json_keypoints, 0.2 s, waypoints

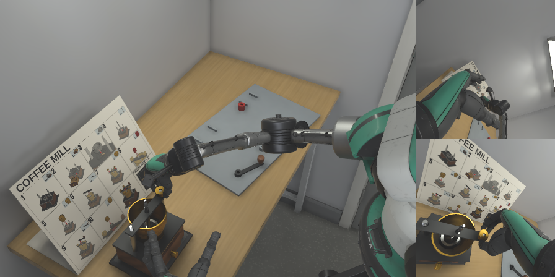R 579 -229 191, -1 1 -100, 69 -73 -2, 21, tips 13 28 124, 23 65 125, 6 64 125, -10 42 57, -22 41 52. L 498 56 396, -4 -98 17, -99 6 12, 96, tips 15 12 123, 21 -106 124, 4 -106 125, -13 -107 122, -28 -104 102. Base. Camera 448 534 1096, 1 -73 -69, -100 -1 0
{"right": {"points": [580.2, -231.0, 311.4, 564.7, -214.5, 191.8, 593.0, -244.4, 191.1], "thumb": [13.5, 28.3, 124.2], "index": [23.1, 65.5, 125.0], "middle": [5.7, 63.6, 124.5], "ring": [-9.9, 41.8, 57.3], "little": [-21.5, 40.9, 52.1]}, "left": {"points": [503.3, 174.4, 375.4, 440.6, 60.1, 402.9, 555.6, 52.6, 389.5], "thumb": [15.1, 12.0, 123.1], "index": [21.1, -105.6, 124.2], "middle": [4.0, -106.2, 125.3], "ring": [-12.6, -106.9, 121.5], "little": [-28.1, -104.4, 102.2]}, "base": [0.0, 0.0, 0.000]}

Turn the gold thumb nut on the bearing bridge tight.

{"right": {"points": [581.5, -229.7, 312.9, 565.8, -214.3, 193.0, 596.5, -244.3, 192.8], "thumb": [14.0, 26.6, 124.3], "index": [23.2, 66.9, 124.9], "middle": [5.7, 64.6, 124.5], "ring": [-10.1, 40.6, 57.4], "little": [-21.1, 40.7, 51.9]}, "left": {"points": [503.5, 174.5, 375.2, 440.9, 60.1, 402.8, 555.9, 52.7, 389.4]}, "base": [0.3, -0.1, 0.000]}
